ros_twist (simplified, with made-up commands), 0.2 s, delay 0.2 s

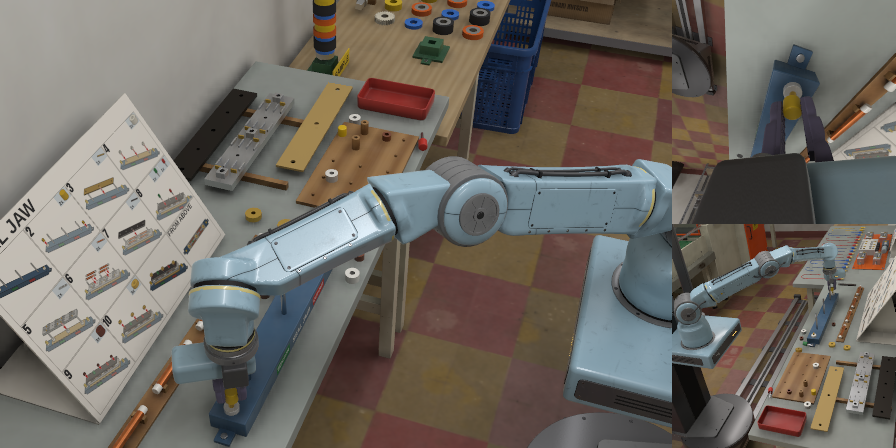R 608 461 70, 0 1 -100, 87 50 1, 17. Base. Camera 238 1097 1003, 25 -71 -66, -94 -33 0

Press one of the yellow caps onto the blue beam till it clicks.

twist: {linear: {x: 0.006, y: 0.003, z: -0.023}, angular: {x: -0.05, y: 0.03, z: 0.04}}
gripper: {position: 0.009}
cmd_vel: {linear: {x: 0.000, y: 0.000}, angular: {z: 0.00}}
